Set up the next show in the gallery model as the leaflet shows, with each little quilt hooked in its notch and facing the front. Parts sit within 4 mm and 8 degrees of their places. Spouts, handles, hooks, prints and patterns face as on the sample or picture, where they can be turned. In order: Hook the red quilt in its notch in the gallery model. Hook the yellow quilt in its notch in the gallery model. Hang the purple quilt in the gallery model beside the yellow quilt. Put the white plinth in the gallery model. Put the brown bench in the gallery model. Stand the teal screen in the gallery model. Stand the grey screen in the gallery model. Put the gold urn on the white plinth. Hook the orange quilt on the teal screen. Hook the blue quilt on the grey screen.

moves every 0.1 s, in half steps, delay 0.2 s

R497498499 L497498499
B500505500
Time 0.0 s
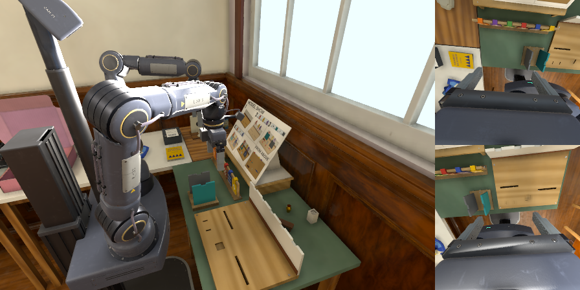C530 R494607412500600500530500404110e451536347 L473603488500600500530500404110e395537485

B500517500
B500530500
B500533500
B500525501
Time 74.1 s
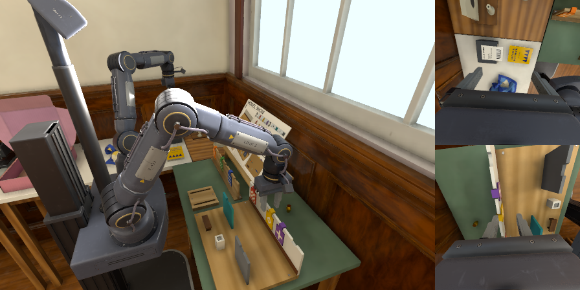C530 R543643393499600500405499470039e476549373 L429602573500600500530500405110e395539502

R569530575
R565538570499500498500
R561544567
R558556564
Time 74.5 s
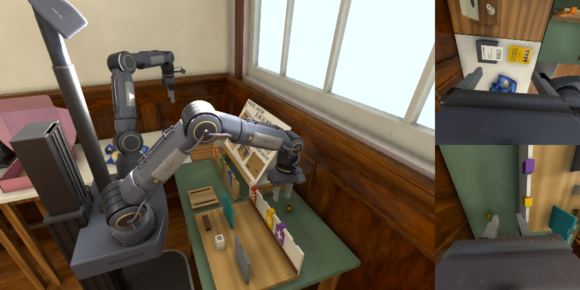C530 R556649408499600500405499470039e486558382 L429602573500600500530500405110e395539502

R555566557
R543576545
R527574528
R513560514
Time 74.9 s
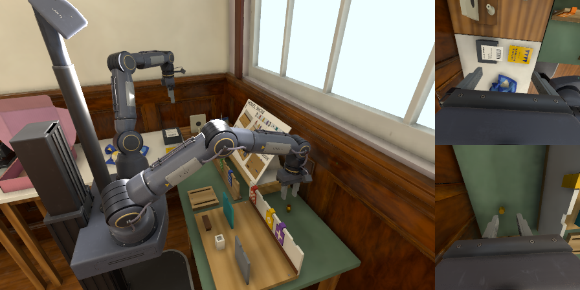C530 R568661422499600500405499470039e497577394 L429602573500600500530500405110e395539502

R504542505
R501520497
hold
hold
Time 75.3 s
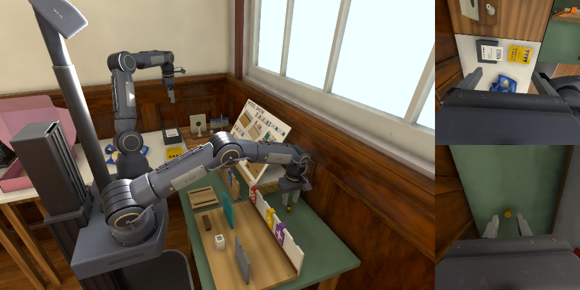C530 R570673425500600500405500470039e501589398 L429602573500600500530500405110e395539502

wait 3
R499508498
R498518496
R497528497
R497532497500500500489
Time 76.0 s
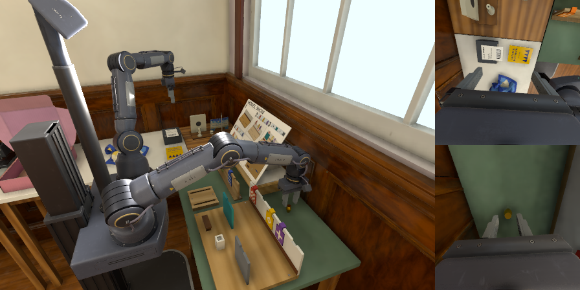C530 R570674424500600500405500470039e501590398 L429602573500600500530500405110e395539502

R497530497
R498522496
hold
R499502498
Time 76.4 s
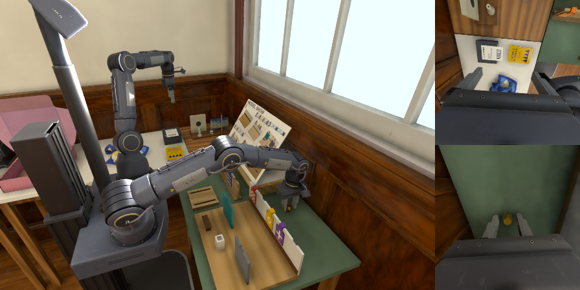C530 R570681424500600500405500470029e502593398 L429602573500600500530500405110e395539502

hold
R499498498500500500489
hold
hold
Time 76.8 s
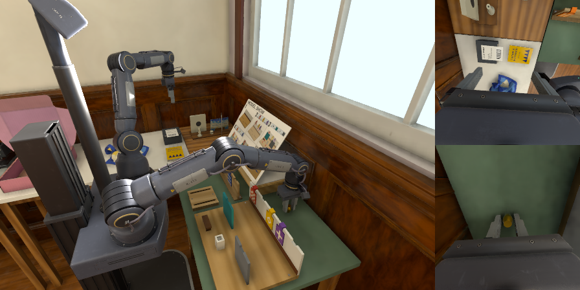C530 R570682424500600500405500470028e502593398 L429602573500600500530500405110e395539502

hold
R497498499502500499496
hold
hold
hold
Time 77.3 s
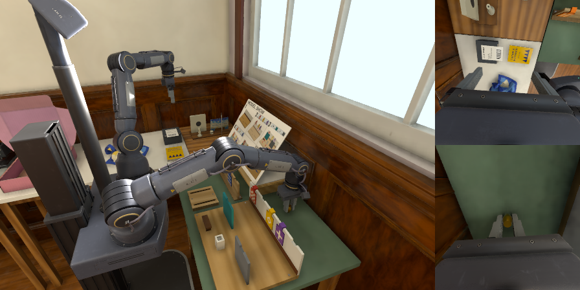C530 R570682424500600500405500470020e502593398 L429602573500600500530500405110e395539502

R499484498
R497466497
R491438493
R479422487
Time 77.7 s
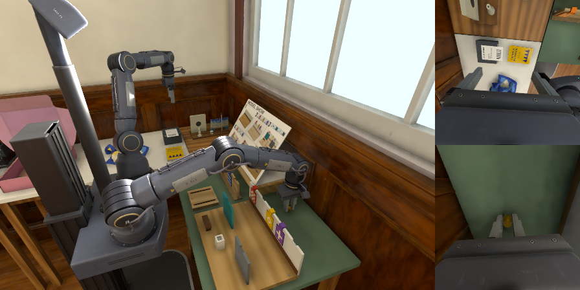C530 R570680424500600500405500470020e502592398 L429602573500600500530500405110e395539502

R465410478497500499500
R447414468497500497500e456402469
R433420461
R423432457499500498500
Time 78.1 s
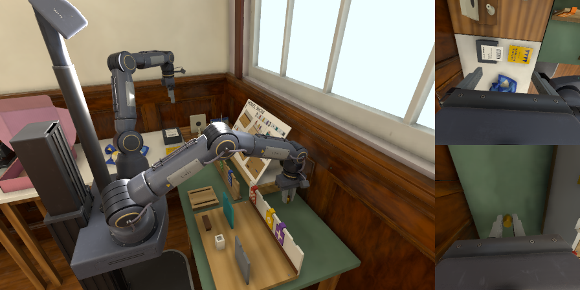C530 R565664421501600499405501470020e498579395 L429602573500600500530500405110e395539502

R419444452
R414454452497500499500
R411464449497500499500
R407470446499500498500
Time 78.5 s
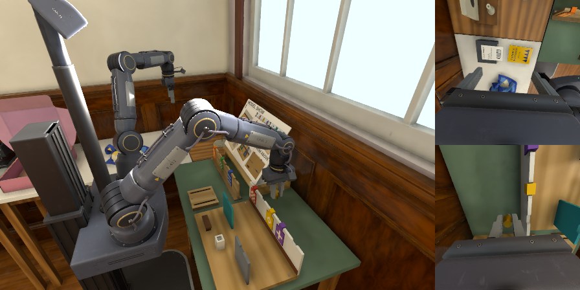C530 R549651412503600499405503470020e485558386 L429602573500600500530500405110e395539502

R405478445499500498500
R405486445497500499500
R406496447497500499500
R406502447497500499500
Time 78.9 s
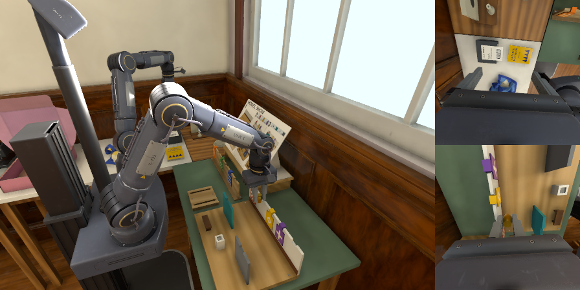C530 R530645401505600498405505470020e469545376 L429602573500600500530500405110e395539502

R406512447499500498500
R408522448499502498500
R413538450497502499500
R420552454497500497500
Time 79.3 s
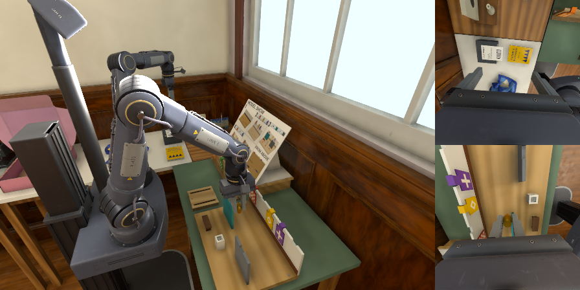C530 R509647389508600497405506470020e452537363 L429602573500600500530500405110e395539502

R440562467
R463564479
R482554488
R493536494
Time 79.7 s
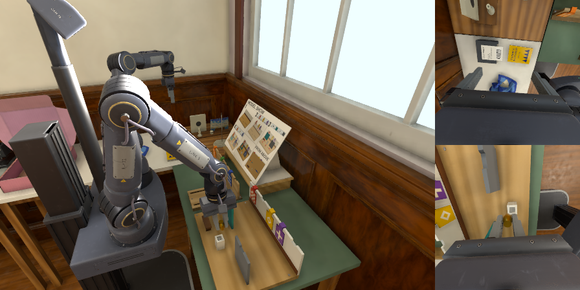C530 R496660381509599495405507470020e452537362 L429602573500600500530500405110e395539502

R498518496
hold
hold
R498498501
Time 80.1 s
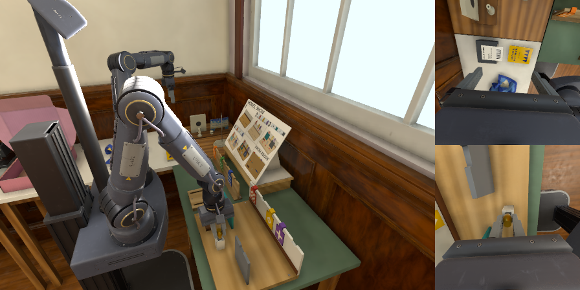C530 R495665381509600495405507470020e456538365 L429602573500600500530500405110e395539502

hold
R498502501
R498506501
R499508498
R499506498
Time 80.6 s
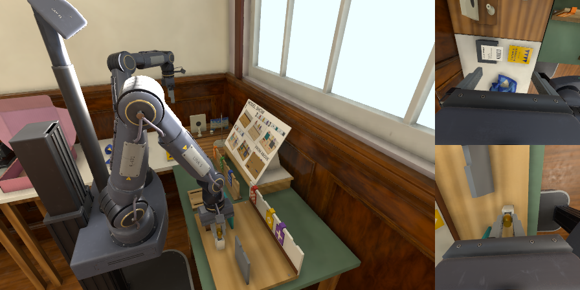C530 R495665381509600495405507470020e456538366 L429602573500600500530500405110e395539502

R496504500501500497500
R492502501502500499500
R496502500502500506500
R502504499504500509500
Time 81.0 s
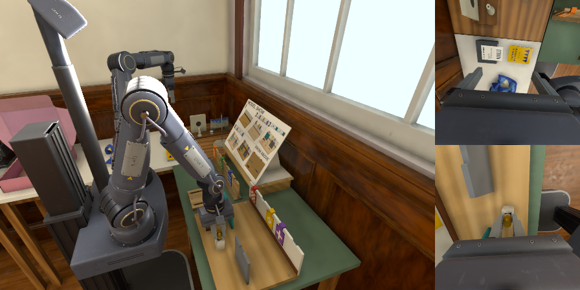C530 R495667381509599495405507470020e458539367 L429602573500600500530500405110e395539502

R503504497507500510500
R501504497507500510500
R499502498505500507500
R499502498
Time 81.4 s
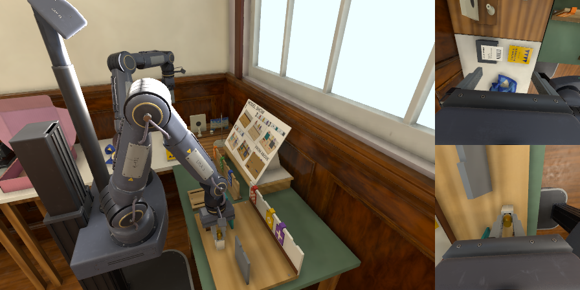C530 R495667381504600498405503470020e460540365 L429602573500600500530500405110e395539502

hold
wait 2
R499500498500500500513
hold
hold
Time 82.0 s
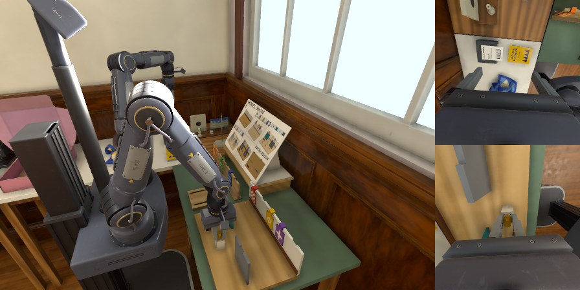C530 R495668381501600500405501470020e461541364 L429602573500600500530500405110e395539502

hold
hold
hold
hold
hold
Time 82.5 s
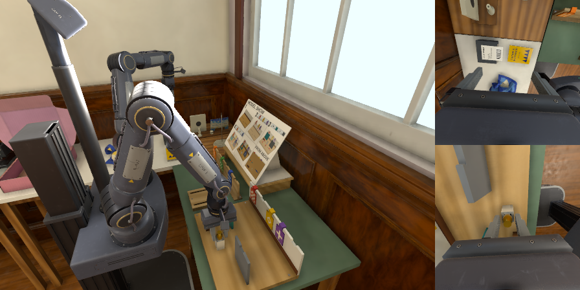C530 R495668381501600500405501470033e462541364 L429602573500600500530500405110e395539502

R497484499
R498468501
R498454505
R498448516501500502497
R499450544503500501500
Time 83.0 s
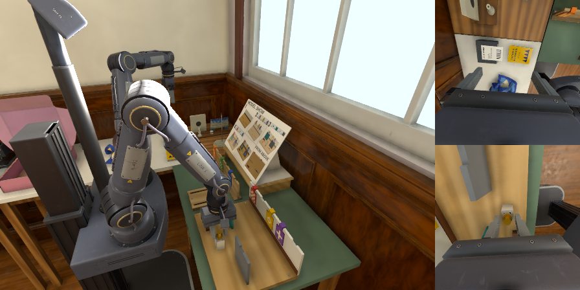C530 R495664381501600500405501470033e456539361 L429602573500600500530500405110e395539502

R498458572503500501500
R498466592505500502500
R496472604507500501500
R497480606508500503500
